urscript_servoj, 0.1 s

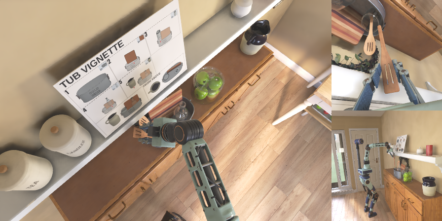R joints 106 33 68 75 -2 70 -76, 409 -432 357, 57 9 -82, -42 89 -19, 37. Torso joints 399. Base. Camera 231 -289 1154, 17 -32 -93, -87 -48 0
servoj([1.8466, 0.5834, 1.1907, 1.3007, -0.0387, 1.2250, -1.3209])
rq_move(187)
set_torso([0.399])
set_base([0.000, 0.000, 0.0000])

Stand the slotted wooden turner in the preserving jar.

servoj([1.8359, 0.7482, 1.1892, 1.1153, -0.0008, 1.3199, -1.2950])
rq_move(204)
set_torso([0.400])
set_base([0.000, 0.000, -0.0001])
